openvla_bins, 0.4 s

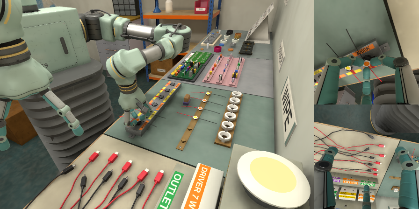R -246 44 403, 6 83 56, 73 -42 54, 142, tips 0 -82 147, 71 41 147, -71 41 147. L -74 60 693, 12 74 66, -44 63 -64, 17, tips 0 18 132, 14 -8 132, -14 -8 132. Base. Camera 470, -6 -83 -56

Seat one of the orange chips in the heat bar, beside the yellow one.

128 128 128 128 128 128 255 128 128 128 128 128 128 128 128 128 129 133 131 128 128 128 25 128 128 128 128 128 128 128 128 128 128 128 128
